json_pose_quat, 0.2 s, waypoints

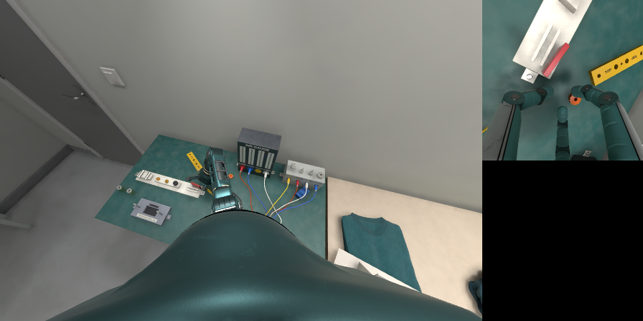R 515 157 846, 26 23 -94, 92 -34 18, 34, tips 0 -26 152, 22 13 153, -22 13 152. Base. Camera 103 -5 1651, 55 -4 -83, -7 -100 0
{"arm": {"position": [0.515, 0.157, 0.846], "rotation": [0.016, -0.801, -0.573, -0.176], "gripper": 0.034, "thumb": [0.000, -0.026, 0.152], "index": [0.022, 0.013, 0.153], "middle": [-0.022, 0.013, 0.152]}, "base": [0.000, 0.000, 0.000]}

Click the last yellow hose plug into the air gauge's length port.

{"arm": {"position": [0.487, 0.150, 0.839], "rotation": [0.012, -0.803, -0.585, -0.115], "gripper": 0.035}}
